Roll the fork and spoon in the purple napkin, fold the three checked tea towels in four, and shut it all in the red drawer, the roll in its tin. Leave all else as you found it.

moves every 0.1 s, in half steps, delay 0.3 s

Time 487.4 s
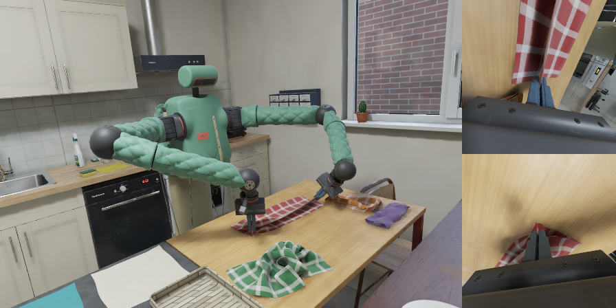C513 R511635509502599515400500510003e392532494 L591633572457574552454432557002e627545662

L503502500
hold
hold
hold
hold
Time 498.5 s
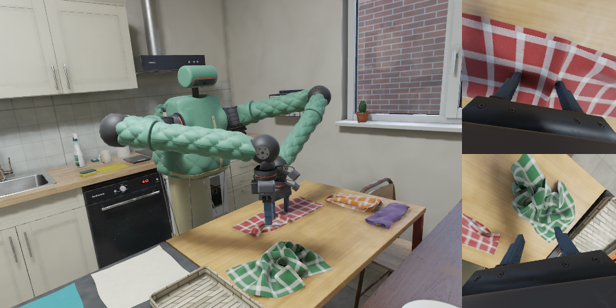C513 R522597455500600500490500401061e403522494 L544639548500600500420500439072e611518634

hold
L501502504498500501494
L501504504
hold
hold
L500504503500500500493
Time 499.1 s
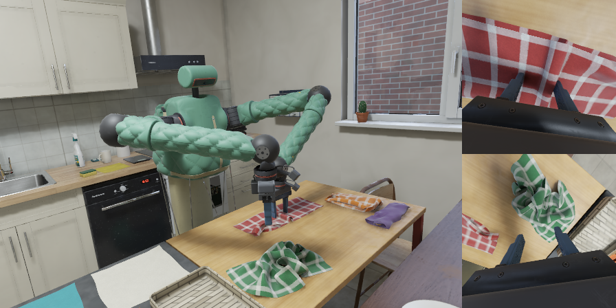C513 R522597455500600500490500401061e403522494 L544639548500600500420500439060e611518634

hold
hold
hold
L500504503500500500493
hold
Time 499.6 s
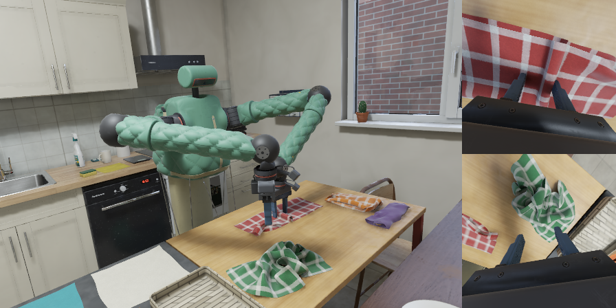C513 R522597455500600500490500401061e403522494 L544639548500600500420500440053e611518634

hold
hold
L501504504498500501494
hold
hold
hold
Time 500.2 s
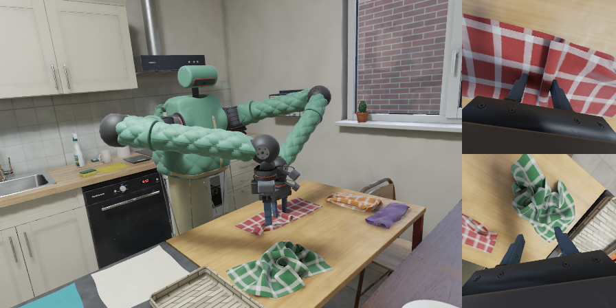C513 R522597455500600500490500401061e403522494 L544639548500600500420500440046e611518633

L500504503500500500493
hold
hold
hold
L500502506500498500493
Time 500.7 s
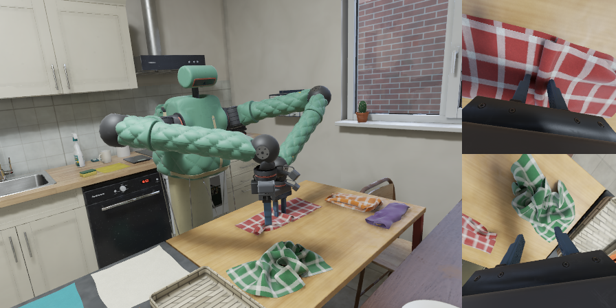C513 R522597455500600500490500401061e402522494 L544639548500600500420500440034e611518634

hold
L500504503
hold
L500504503500500500493
hold
hold
